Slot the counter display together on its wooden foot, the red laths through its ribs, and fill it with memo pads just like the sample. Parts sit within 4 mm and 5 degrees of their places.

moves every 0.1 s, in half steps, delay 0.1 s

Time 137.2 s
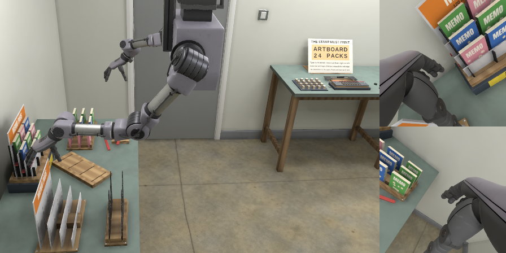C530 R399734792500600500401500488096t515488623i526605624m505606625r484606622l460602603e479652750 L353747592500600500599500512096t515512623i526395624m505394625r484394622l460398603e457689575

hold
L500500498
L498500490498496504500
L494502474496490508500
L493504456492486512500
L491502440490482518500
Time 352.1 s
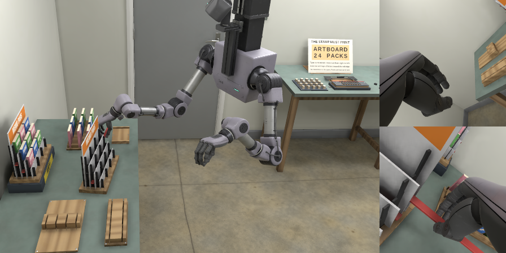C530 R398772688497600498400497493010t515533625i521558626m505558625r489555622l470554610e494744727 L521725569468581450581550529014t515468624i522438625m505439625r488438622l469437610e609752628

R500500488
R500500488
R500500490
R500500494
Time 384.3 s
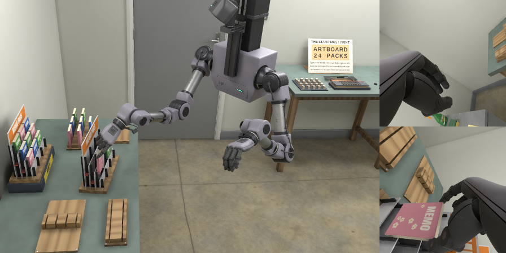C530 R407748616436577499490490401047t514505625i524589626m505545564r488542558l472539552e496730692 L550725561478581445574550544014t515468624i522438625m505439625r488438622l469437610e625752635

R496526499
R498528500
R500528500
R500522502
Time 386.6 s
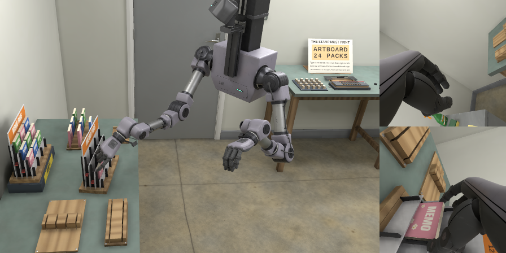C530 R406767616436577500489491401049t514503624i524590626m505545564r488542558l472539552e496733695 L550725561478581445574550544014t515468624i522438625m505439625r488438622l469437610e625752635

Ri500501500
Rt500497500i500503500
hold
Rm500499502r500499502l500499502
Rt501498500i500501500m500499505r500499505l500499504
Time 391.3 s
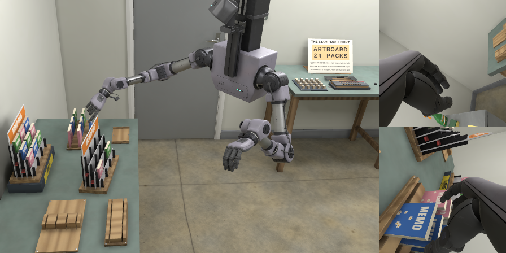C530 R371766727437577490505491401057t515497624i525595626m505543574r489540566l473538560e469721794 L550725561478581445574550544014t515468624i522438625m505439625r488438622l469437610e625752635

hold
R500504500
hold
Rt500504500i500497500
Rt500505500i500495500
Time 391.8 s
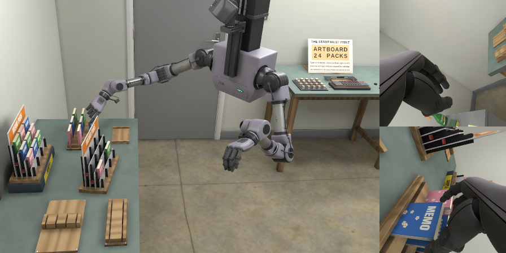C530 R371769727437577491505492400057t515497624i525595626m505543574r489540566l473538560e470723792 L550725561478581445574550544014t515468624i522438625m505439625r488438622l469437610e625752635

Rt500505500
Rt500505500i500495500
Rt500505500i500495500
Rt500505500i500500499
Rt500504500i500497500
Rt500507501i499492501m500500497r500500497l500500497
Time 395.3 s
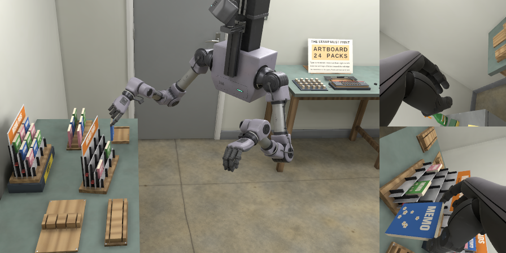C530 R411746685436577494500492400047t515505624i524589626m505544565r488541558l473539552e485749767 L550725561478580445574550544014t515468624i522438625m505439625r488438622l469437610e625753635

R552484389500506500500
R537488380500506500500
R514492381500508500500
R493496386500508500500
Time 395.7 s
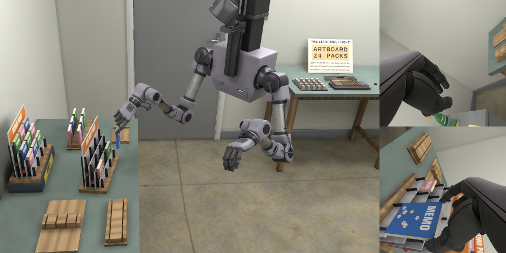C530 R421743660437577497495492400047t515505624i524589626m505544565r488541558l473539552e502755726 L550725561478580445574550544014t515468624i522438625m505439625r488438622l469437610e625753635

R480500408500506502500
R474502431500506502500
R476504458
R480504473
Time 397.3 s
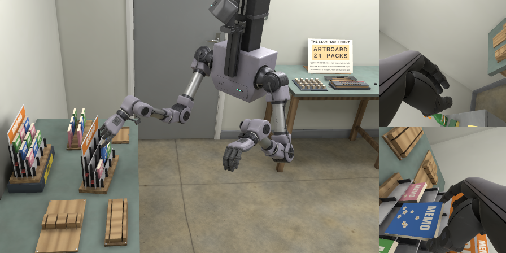C530 R408748637436577501489492401047t515505624i524589626m505544565r488542557l472539552e498742705 L550725561478581445574550544014t515468624i522438625m505439625r488438622l469437610e625752635

R498508498
R496518497500502500500
R496526497
R498530500
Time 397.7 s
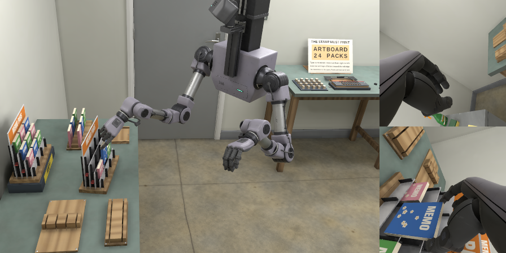C530 R408750637436577501488492401047t516504624i524588626m505544564r488542557l472540552e498743705 L550725561478580445574550544014t515468624i522438625m505439625r488438622l469437610e625752635

R498530500
R500524500
R500510500
R500504500
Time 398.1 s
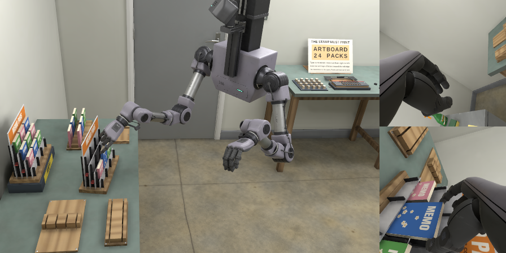C530 R408756637436577501488492401047t516504624i524588626m505544564r488542557l472540552e499744706 L550725561478581445574550544014t515468624i522438625m505439625r488438622l469437610e625752635

hold
hold
R500508500
R500516500
R500524502t499508500i499492500
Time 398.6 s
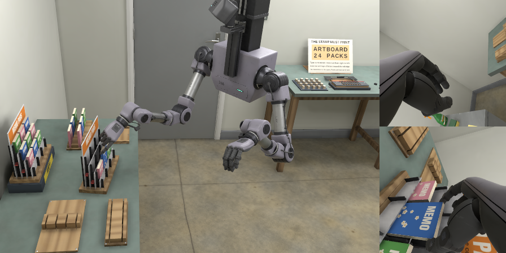C530 R407757636436577501488492401047t516504624i524588626m505544564r488542557l472540552e499744707 L550725561478580445574550544014t515468624i522438625m505439625r488438622l469437610e625752635

R500528502
R500522500
R500514500
hold
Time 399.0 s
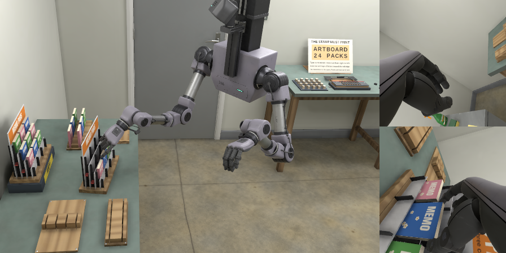C530 R407762637436577501488492401047t514504624i524588626m505544564r488542557l472540552e500745708 L550725561478581445574550544014t515468624i522438625m505439625r488438622l469437610e625752635

Rt502508500
hold
hold
Rt501504500i500496500
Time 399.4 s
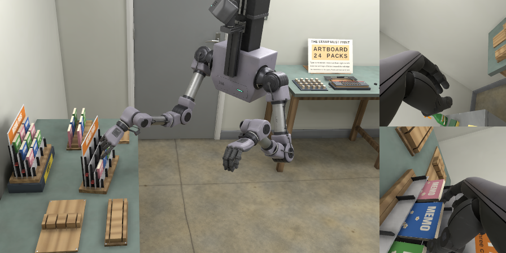C530 R407763637436577501488492401047t514504624i524588626m505544564r488542557l472540552e500745708 L550725561478580445574550544014t515468624i522438625m505439625r488438622l469437610e625752635

Rt499500500i500500501
Ri500501500
Rt500499500
Rt500499500i500500499
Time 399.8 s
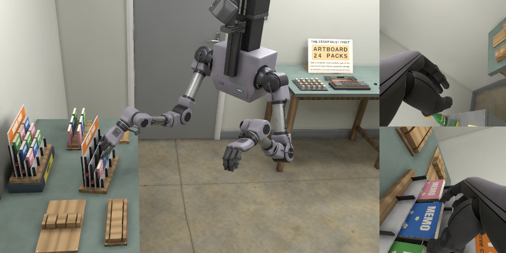C530 R407763637436577501488492401049t514504624i524590626m505544564r488542557l472540552e500745708 L550725561478581445574550544014t515468624i522438625m505439625r488438622l469437610e625752635

Rt500498500i500502500m500500501r500500501l500500501
Rt501495500i501505500m500499505r500499504l500499504
Rm500499507r500498506l500499504
Rm500499507r500498506l500499504
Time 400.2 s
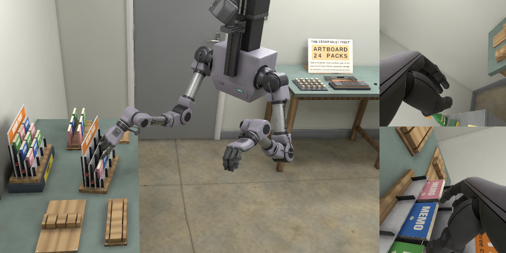C530 R407763637436577501488492401053t514500624i525593626m505544567r488541560l473539555e500745708 L550725561478581445574550544014t515468624i522438625m505439625r488438622l469437610e625752635

Rm500500505r500499505l500499503
hold
Rt501499500l500499502
Rl500500501
hold
R500500500
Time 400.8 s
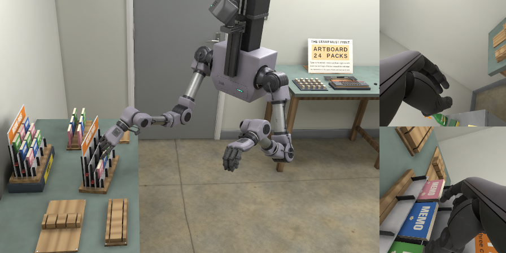C530 R407763637436577501488492401056t515498624i525594626m505543574r489540566l473538559e500745708 L550725561478581445574550544014t515468624i522438625m505439625r488438622l469437610e625752635

hold
Rt501499501
R502494500t501498501i500501500
R508484499
R517472505
R528462513t499501499
R527462537502498502500
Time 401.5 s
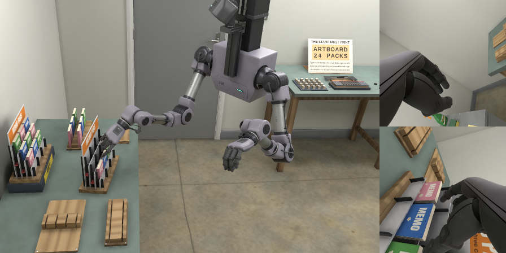C530 R409759637436577501488492401058t516496625i525595626m505543574r489540566l473538559e501746707 L550725561478580445574551544014t515468624i522438625m505439625r488438622l469437610e625752635

R515472571502496502500
R503482600500496502500
R490488618500494502500
R481492625500494502500
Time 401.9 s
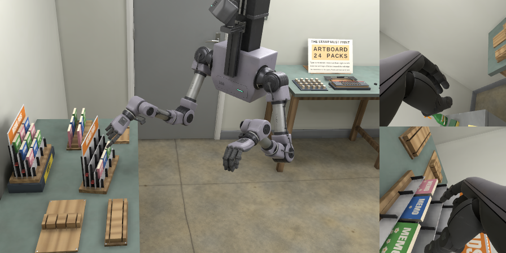C530 R413753651434575500491491401057t515497624i525595626m505543574r489540566l473538559e503751717 L550725561478581445574550544014t515468624i522438625m505439625r488438622l469437610e625752635

R470494625500494502500
R461496623502494502500
R452498616500492502500
R444502611500492500500
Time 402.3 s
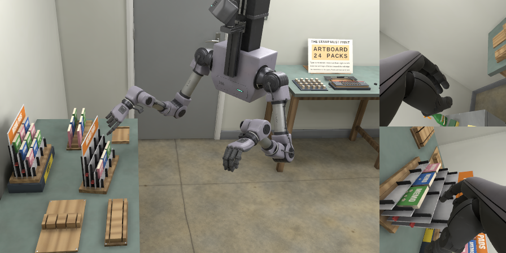C530 R407751677433574497495491400057t515497624i525595626m505543574r489540566l473538559e492754748 L550725561478581445574551544014t515468624i522438625m505439625r488438622l469437610e625752635

R437506606500494500500
R428510600500494500500
R419514595498494500500
R412516585498494498500
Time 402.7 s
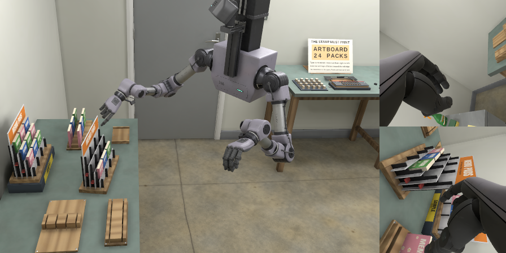C530 R394753700433574493501492400057t515497624i525595626m505543574r489540566l473538559e478737784 L550725561478581445574551544014t515468624i522438625m505439625r488438622l469437610e625752635

R407522577
R402528570500496498500
R399532561501496496500
R414528547501496496500
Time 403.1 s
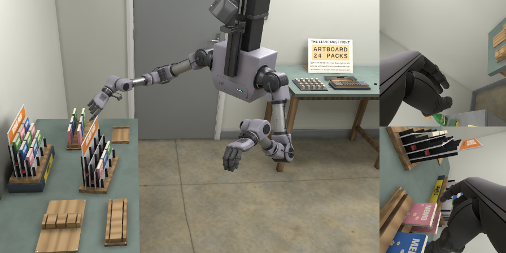C530 R373757717434575491504491400057t515497624i525595626m505543574r489540566l473538559e470724791 L550725561478581445574550544014t515468624i522438625m505439625r488438622l469437610e625752635

R437524529
R465516515500498498500
R489508504
R498502502
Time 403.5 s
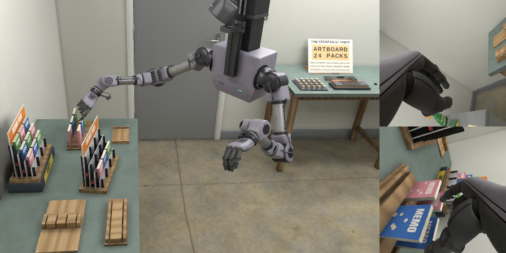C530 R359762725436576489506490401057t515497624i525595626m505543574r489540566l473538559e463723779 L550725561478580445574551544014t515468624i522438625m505439625r488438622l469437610e625752635

hold
hold
R500516498502502500500
R502530500
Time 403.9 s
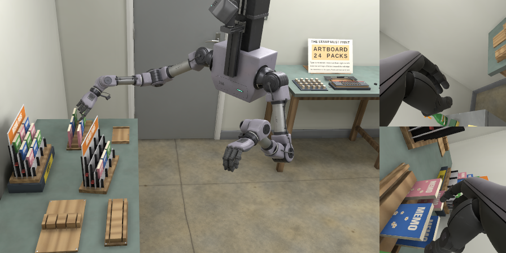C530 R359763725436576489506491401057t515497624i525595626m505543574r489540566l473538559e463723779 L550725561478580445574551544014t515468624i522438625m505439625r488438622l469437610e625752635

R502530500
R500522502
hold
R500504500
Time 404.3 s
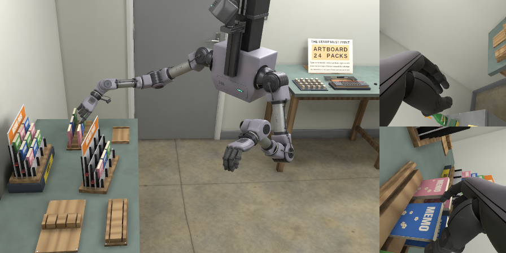C530 R359769725436576490505491401057t515497624i525595626m505543574r489540566l473538559e463725777 L550725561478581445574550544014t515468624i522438625m505439625r488438622l469437610e625752635

hold
Rt500505500i499496500
Rt500507500i499494500
hold
Rt500506500i499495500
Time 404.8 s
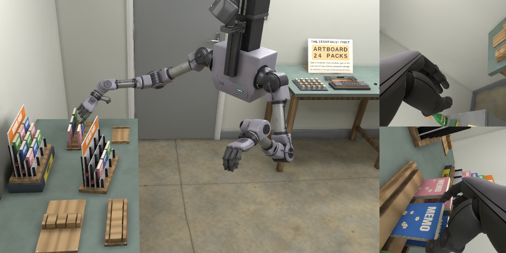C530 R359769725436576490505492401050t515502624i524591626m505543574r489540566l473538559e463725777 L550725561478581445574550544014t515468624i522438625m505439625r488438622l469437610e625752635

Rt500501500i499494500
Rt501504500i500497500
Rt501509501i500493501m500500498r500500498l500500498
Rt500510501m500500497r500500497
Rt500510500i499492500m500500497l500500497
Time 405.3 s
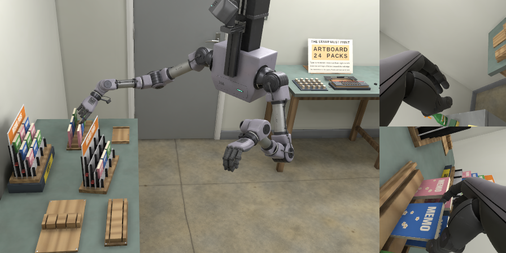C530 R359769725436576490505492401047t515504624i524589626m505543573r489540565l473538559e463725777 L550725561478581445574550544014t515468624i522438625m505439625r488438622l469437610e625752635

Rm500500497r500500497
Rm500500497r500500497l500500498
Rt501508500m500500497l500500498
Rm500500497r500500497l500500498
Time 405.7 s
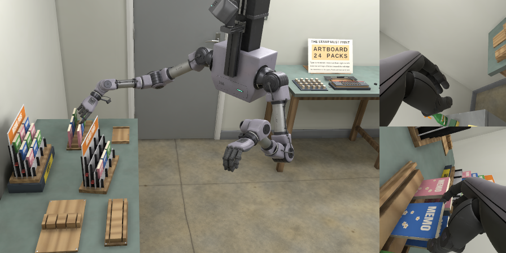C530 R359769725436576490505492401046t514505624i524589626m505544568r489540561l473538555e463725777 L550725561478581445574550544014t515468624i522438625m505439625r488438622l469437610e625752635

R500496500
R500490500m500501498r500501498l500501498
R500480500
R500470500
R500462500m500500499r500501499l500501499
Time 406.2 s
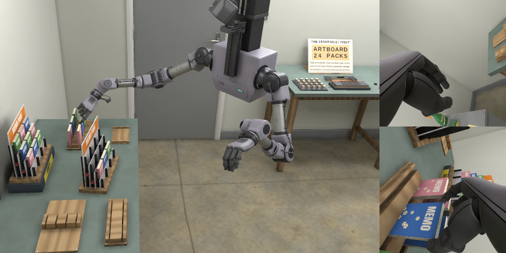C530 R359767725436576490505492401047t514505624i524589626m505544565r488541558l473539553e463725778 L550725561478581445574550544014t515468624i522438625m505439625r488438622l469437610e625752635

R498460500
R500470500
R500486500
hold
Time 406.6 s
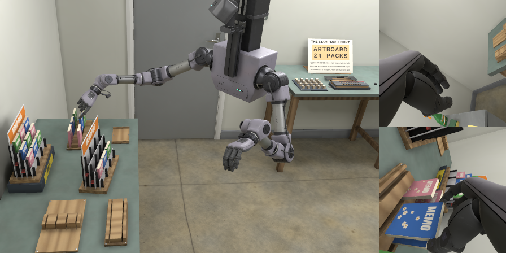C530 R359759725436576490505492400047t514505624i524589626m505544565r488542557l472539552e463722780 L550725561478580445574551544014t515468624i522438625m505439625r488438622l469437610e625752635

hold
hold
R516488500500502500500
R535474499
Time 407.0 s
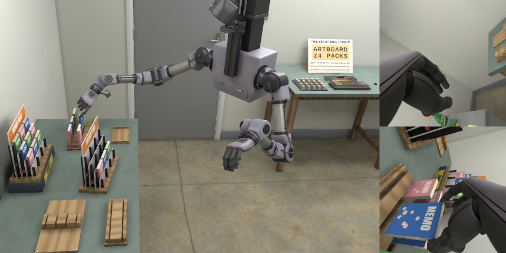C530 R359759725436576490505492401047t514505624i524589626m505544565r488542557l472539552e463722780 L550725561478581445574550544014t515468624i522438625m505439625r488438622l469437610e625752635

R559456495502502500500
R577444484502504500500
R586438465500504500500
R587438447498502498500
